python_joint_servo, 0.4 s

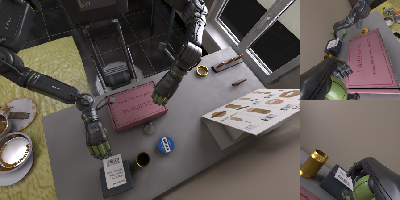R joints 73 34 -105 81 -20 -48 115, 692 -161 98, 67 3 -74, 74 4 67, 32, tips 15 24 125, 21 70 125, 4 70 125, -12 71 122, -27 73 109. L joints 69 36 -62 82 85 -72 -26, 553 131 153, -4 5 -100, -42 90 6, 50, tips 15 -14 125, 21 -79 126, 4 -80 125, -12 -80 122, -28 -81 110. Torso joints 429. Base. Camera 769 -40 721, -33 18 -92, 38 93 5
right.servo_j([1.280, 0.588, -1.827, 1.406, -0.346, -0.834, 2.002])
right.gripper.move(0.032)
right.move_thumb(0.015, 0.024, 0.125)
right.move_index(0.021, 0.070, 0.125)
right.move_middle(0.004, 0.070, 0.125)
right.move_ring(-0.012, 0.071, 0.122)
right.move_little(-0.027, 0.073, 0.109)
left.servo_j([1.205, 0.628, -1.084, 1.433, 1.488, -1.254, -0.445])
left.gripper.move(0.050)
left.move_thumb(0.015, -0.014, 0.125)
left.move_index(0.021, -0.079, 0.126)
left.move_middle(0.004, -0.080, 0.125)
left.move_ring(-0.012, -0.080, 0.122)
left.move_little(-0.028, -0.081, 0.110)
torso.move(0.429)
base.move(0.000, 0.000, 0.000)

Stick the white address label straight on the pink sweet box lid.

right.servo_j([1.271, 0.564, -1.820, 1.352, -0.353, -0.807, 2.011])
right.gripper.move(0.030)
right.move_thumb(0.015, 0.027, 0.124)
right.move_ring(-0.012, 0.069, 0.122)
right.move_little(-0.027, 0.071, 0.109)
left.servo_j([1.205, 0.628, -1.084, 1.432, 1.488, -1.253, -0.446])
left.move_thumb(0.015, -0.014, 0.124)
left.move_index(0.021, -0.080, 0.126)
left.move_middle(0.004, -0.079, 0.126)
left.move_ring(-0.013, -0.080, 0.121)
left.move_little(-0.028, -0.082, 0.110)
